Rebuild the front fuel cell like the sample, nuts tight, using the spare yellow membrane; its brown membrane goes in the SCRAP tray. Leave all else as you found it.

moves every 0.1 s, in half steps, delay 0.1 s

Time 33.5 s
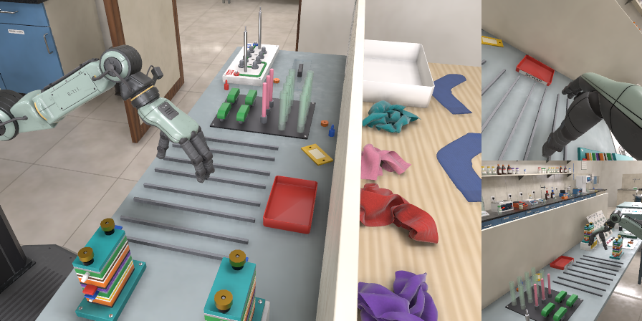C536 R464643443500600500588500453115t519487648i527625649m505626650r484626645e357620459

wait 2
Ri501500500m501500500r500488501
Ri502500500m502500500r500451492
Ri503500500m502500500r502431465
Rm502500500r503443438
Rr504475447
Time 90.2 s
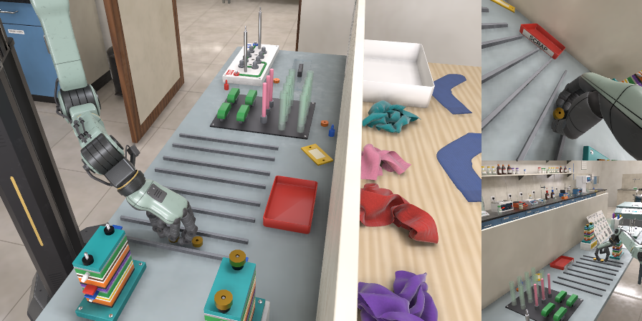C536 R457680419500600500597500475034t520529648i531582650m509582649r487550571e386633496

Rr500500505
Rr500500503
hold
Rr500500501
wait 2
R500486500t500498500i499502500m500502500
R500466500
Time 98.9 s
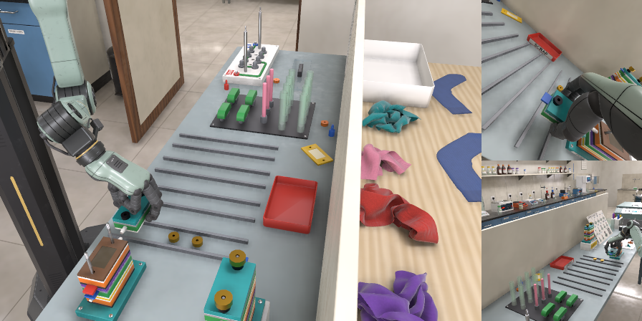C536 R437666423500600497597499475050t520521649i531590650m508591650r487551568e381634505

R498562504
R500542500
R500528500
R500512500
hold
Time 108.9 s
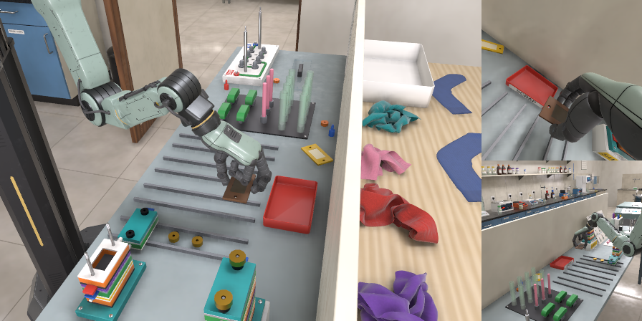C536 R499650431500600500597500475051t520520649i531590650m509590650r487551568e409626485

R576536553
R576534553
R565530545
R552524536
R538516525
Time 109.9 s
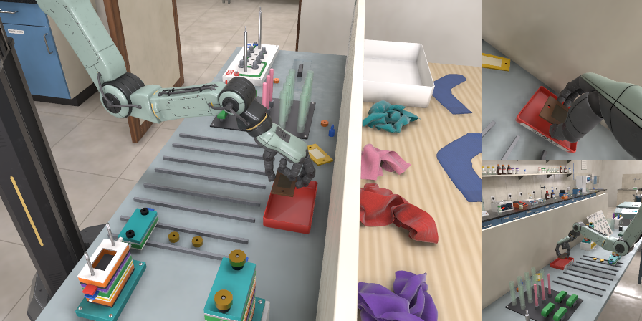C536 R528664452500600500597500475051t520520649i531590650m509590650r487551568e421623490

Rm499493499r500501500
hold
hold
R512520497
R525542494
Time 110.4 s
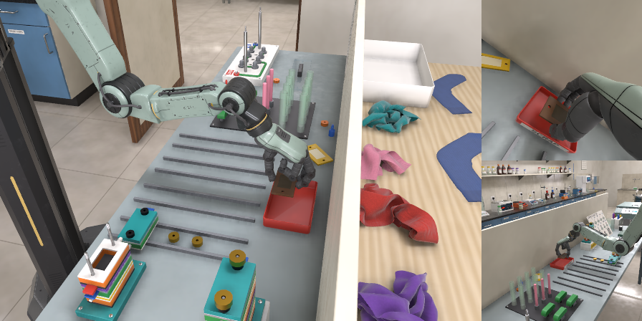C536 R528664451500600500597500475051t520520649i531590650m508590650r487552568e421623490

R523550494
R512546497
R504542498
R500536500
R498522500
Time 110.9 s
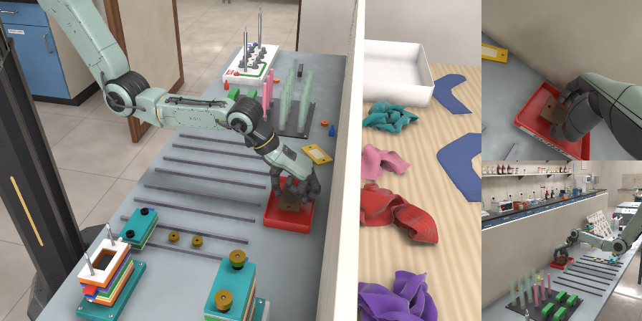C536 R532676450500600500597500475051t520520649i531590650m508590650r487552568e424621489

hold
R500500500
hold
Rt500510499i500495500m500495499
Rt500503500i500498500m500498500
Rt500499500i500501500m500501500
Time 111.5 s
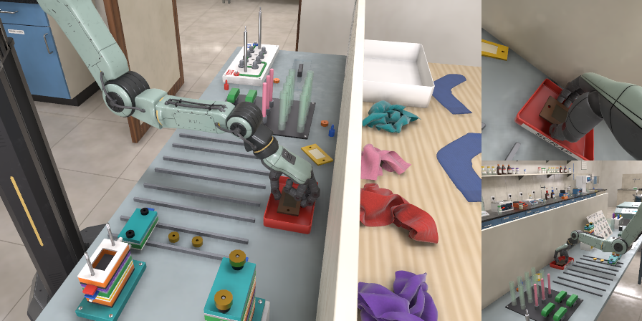C536 R532679450500600500597500475052t520519649i531590650m508590650r487552568e423622489

hold
Ri500501500m500501500
Rt500499500i500501500m500501500
Rt500497500i500503500m500503500
Rm500504500
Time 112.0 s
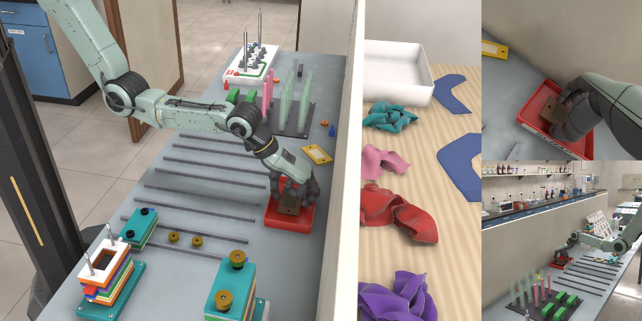C536 R532679450500600500597500475055t520518649i531592650m508592650r487552568e423622489

Rt500496500
Rm500504500
Rt500495500m500505500
hold
Rt501494500
R500496500t501493500m499506500
R500488500
R500476500t500493500
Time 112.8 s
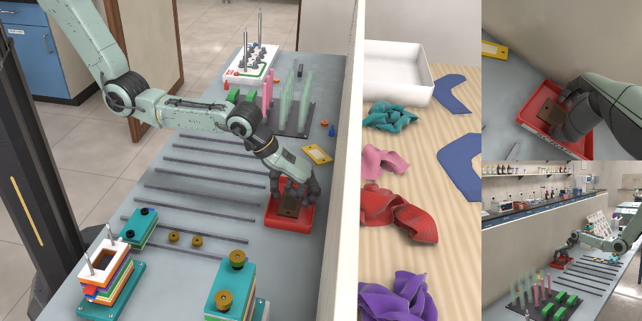C536 R532678450500600500597500475059t520516649i531594650m508593650r487552568e423622489

R500470500m500504501
R500478500t500500499m501498501
Rt500504500i500501500m501498500r500498505
Rt500505500r500497507
Rm500499499r500497508
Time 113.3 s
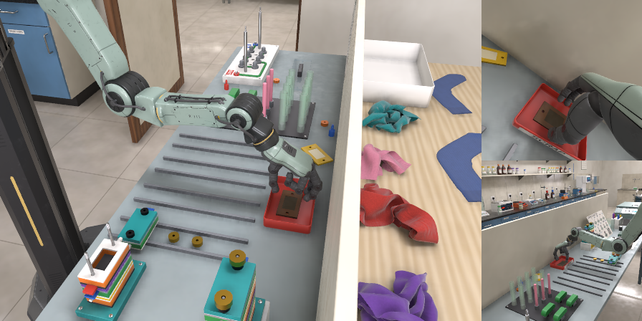C536 R532673450500600500597500475063t520513648i531594650m508596650r487550571e423622489

R502496502t499500500i499503500m500502500r500499506
R505478516500496500500t499495500i499507500m500506500r500500505
R508460533500490500500t499499500i500502500m500502500
R514468553500482500500t500497500i500503500m500503500
R519486570500476500500t500495500i500505500m500505500
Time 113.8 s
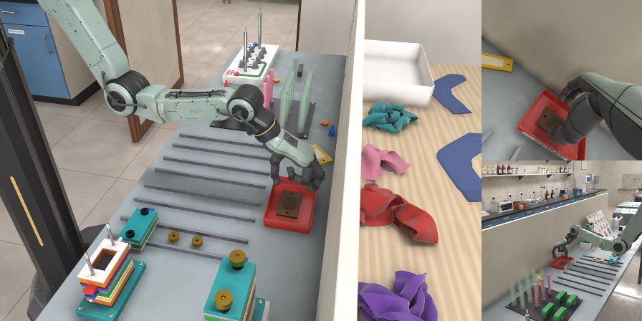C536 R533668455501600500598499481068t519513648i531599650m508600650r487548579e424621490

R522498582500472502500t500491500i500509500m500509500
R526500590500468500500t500490500i500511500m500510500
R526500592500468500500t500489500i500511500m500510500
R526500592500468500500t500489500i500510500m500510500
R526498592502468500500t500489500i500507501m500511500
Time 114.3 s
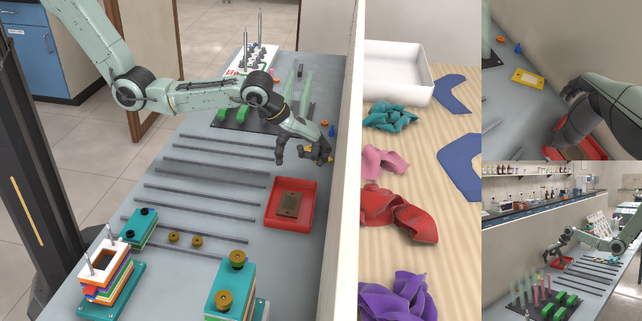C536 R540667479500600499600500509096t519499649i531614650m508613650r487548579e428621495

R526498592502470500500t500490499i500506500m500511500
R524500590502470500500i500506499
R522502582500472500500
R518508559500480500500
R511516539502486498500
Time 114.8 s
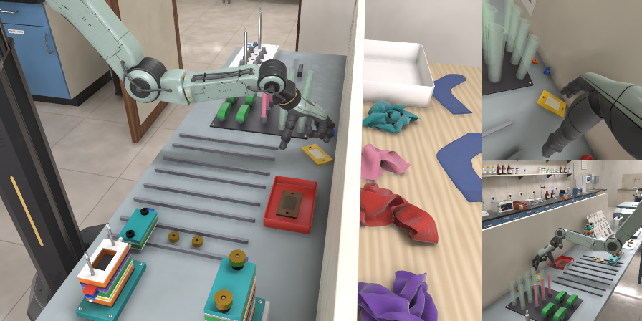C536 R546667503500600499593501536115t519487647i531623650m508626650r487548579e435617500

R507514521502492498500
R503512512502496500500
R501506508
R500504506500498500500
hold
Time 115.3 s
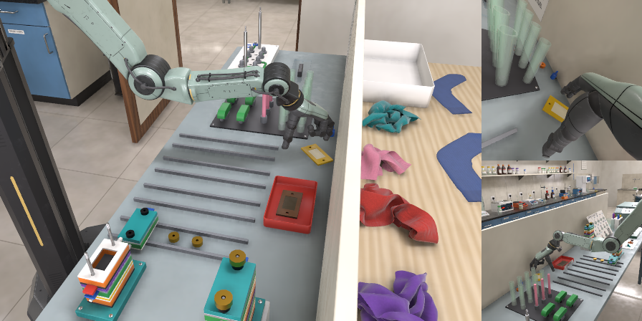C536 R548670507500600500591500541115t519487647i531624650m508626650r487548579e437616501

hold
hold
R508524497
R516548495
R512550495
R504538496
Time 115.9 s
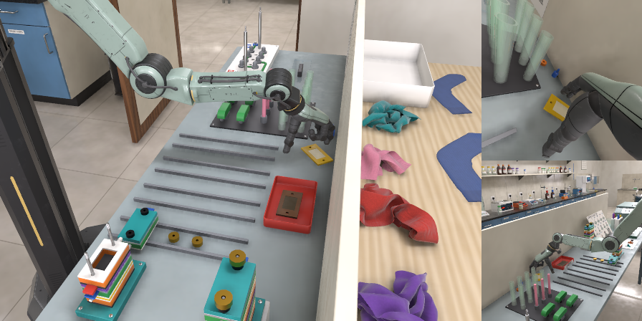C536 R549676507500600500591500542115t519487647i531624650m508626650r487548579e439614501

R500520500
hold
hold
R500500500
Rt500502501i500499501m500498500
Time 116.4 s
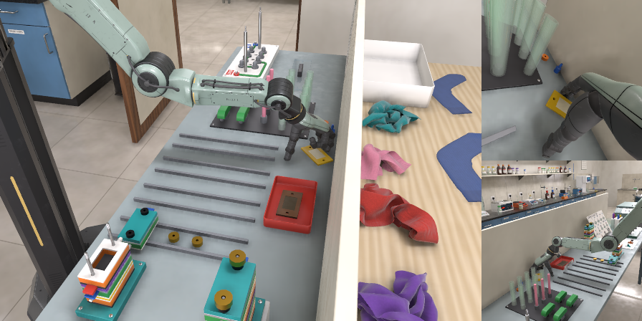C536 R550681507500600500591500542115t519487647i531624650m508626650r487548580e440613501

Rt500505501i500495500m500494499
Rt500508501i500492500m500491500
Rt500510501i500491500m500490500
Rt500510500i500491500m500490500
Ri500490500m500490500
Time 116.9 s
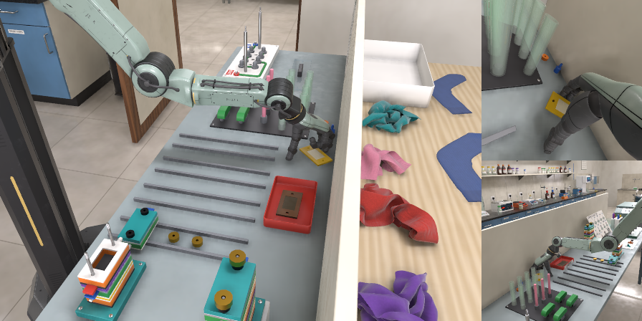C536 R550681507500600500591500542106t519493648i531616650m508618650r487548580e440613501

Rt500504498i500490500m500490500
Rt500503499i500490500m500489500
Rt500506500i500495500m500495500
Rt500509500i500497500m500495500
Rt500501500m500499500
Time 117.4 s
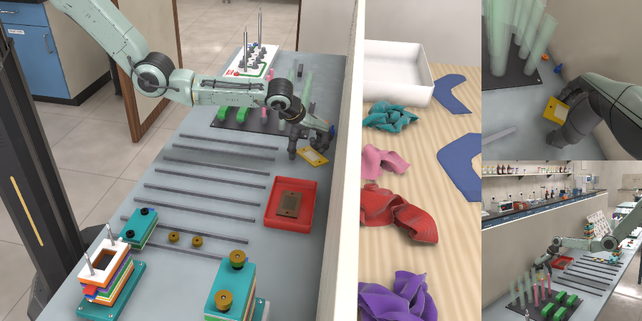C536 R550681507500600500591500542078t519504649i531600650m508602650r487548580e440613501

Rt501505500i500495500m500495500r500500498
Rt501510500i500493500m500493499r500500496
Rt501512500m500493499
Rt500499500i500499500m500500501r500500502
Rt499498500i500498500m500499501
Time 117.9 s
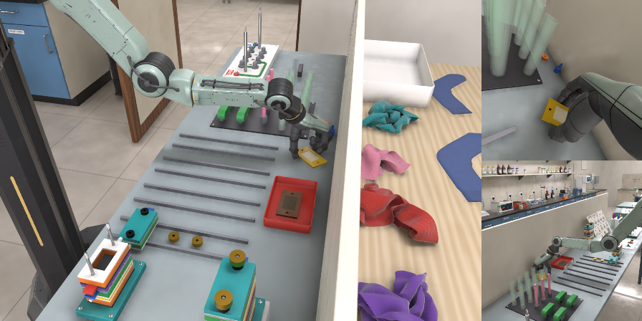C536 R550681507500600500591500542057t520517649i531593650m508594649r487548576e440613501

Rt499501500i500495500m500496501r500500503
Rt500505500m500495500
Rt500505500i500495500m500494500
Rt500505500i500495500m500494500
Rt500500499i500495500m500499500
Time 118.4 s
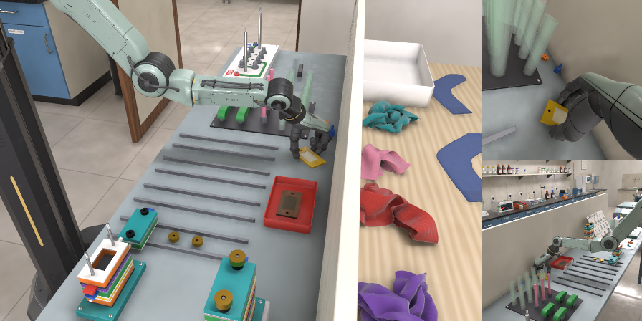C536 R550681507500600500591500542052t520518649i531588650m508590650r487548580e440613501

Rt500503499i500499499m500498499
Rt500508499i500498499m500497498r500500498
Rm500497499r500500497
Rr500500496
R500500500i500497500m500497500r500500497
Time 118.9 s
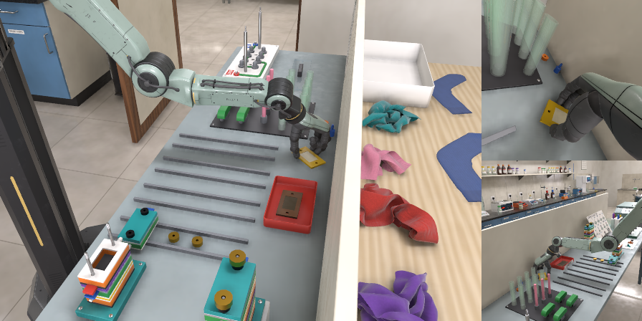C536 R550681507500600500591500542048t519520648i531586650m508588649r487548578e440613501

R500498500t500506500m500496500r500501497
Ri500497500
R500500500t500506499i500496499m500496499
Rt500506499i499496500m500495499r500501498
R500500500t501506499i499496500
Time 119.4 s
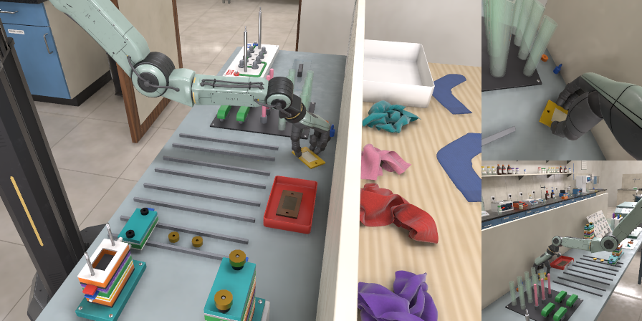C536 R550680507500600500591500542037t520527648i531582649m508584650r487549574e440613501

Rt501507499m500495499r500501497
R500498500t501509498i500497499m500494498
Rr500501498
Rt500510498r500501498
Rm499494498
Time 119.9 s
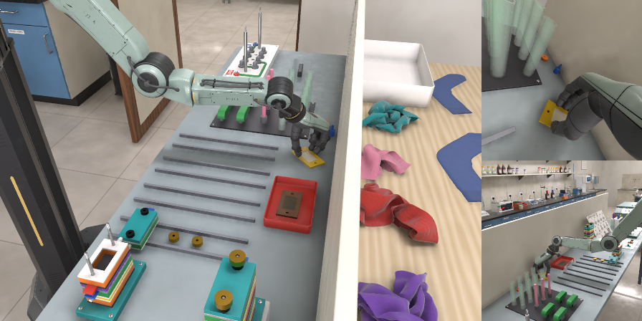C536 R550680507500600500591500542036t520527648i530579649m509584650r487551570e440614501

Rr500500498
R500498500
R500496500
R500496500
R500494500
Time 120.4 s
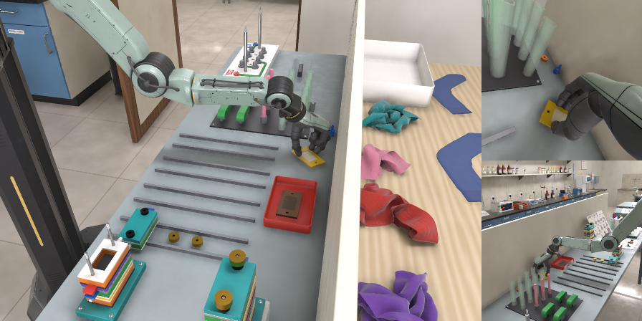C536 R550679507500600500591500542036t519527648i530579649m508584650r487551567e440614501

R500488500
R500482500
R500474500
R500466500
R498470502
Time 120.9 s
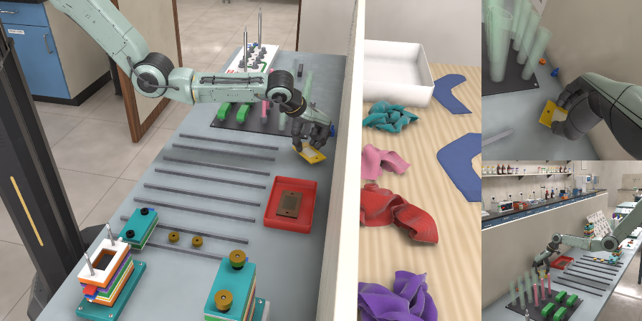C536 R550675507500600500591500542036t519527648i530579649m508584650r487551567e440614501

R498478500
R500490500
hold
hold
R487488491500504500500
R471476480500510500500
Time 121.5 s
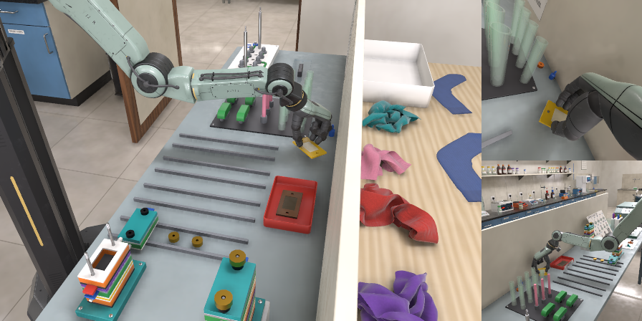C536 R550671507500600500591500542036t519527648i530579649m508584650r487551567e439614501

R454482467502518498500
R441494456502524498500
R433502449500526500500
R433502449500524502500
R433502449500524502500
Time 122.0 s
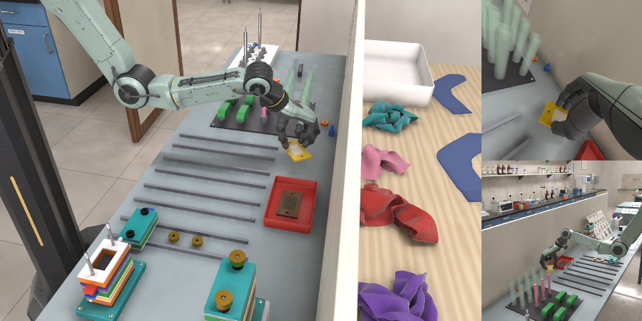C536 R539667499501600501596499528036t519527648i530579649m508584650r487551567e425623500

R431502451500526500500
R431502449500526500500
R433502449500526500500
R433502451500526500500
R433504449500526502500
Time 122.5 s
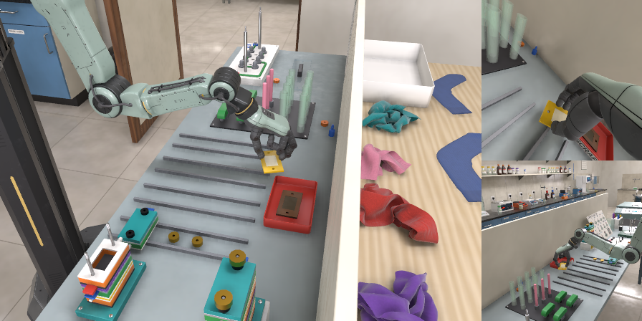C536 R519667483502600501600498501036t519527648i530579649m508584650r487551567e407630501

R433504449502524502500
R433502451500524500500
R433504451500524500500
R439510454500524502500
R456524467500518502500
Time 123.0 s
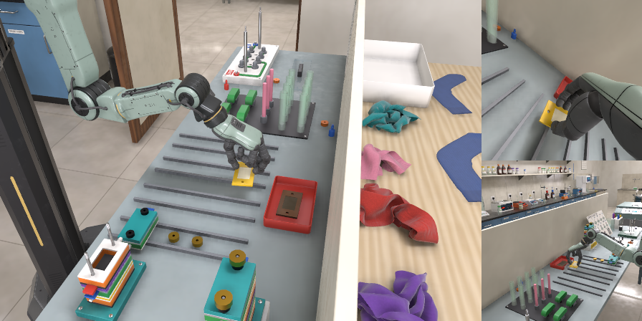C536 R500668470503600502597498478036t519527648i530579649m508584650r487551567e391633504

R475538480500510500500
R489538491
R498526498
R500514500
hold
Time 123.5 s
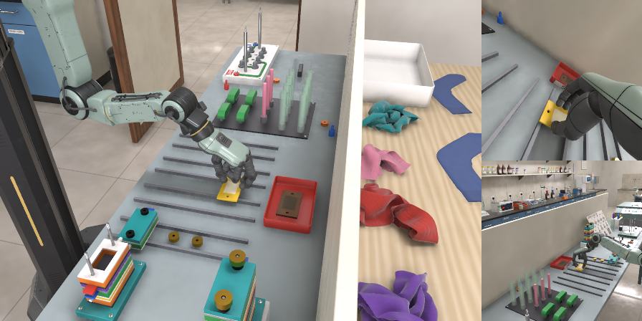C536 R493676465503600502595498469036t519527648i530579649m508584650r487551567e386633506

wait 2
Rt501508499i500499500m500496499r500500501
Rt500499500i500508501m500504500r500498505
Rt500489501i500517501m500513500r500500508
Rt500485501i500519501m500515500r500498510
Ri500512500m500511500r500498507
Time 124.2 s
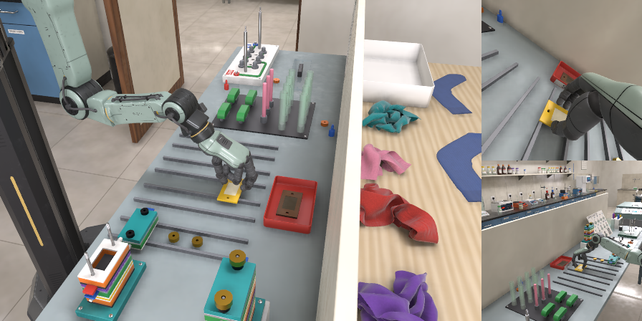C536 R493677465503600502595498469045t520524648i530588650m508589650r487550572e386633506

hold
hold
hold
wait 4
R498510500498496502500t500501500i500499500m500499500
R496518498496492502500
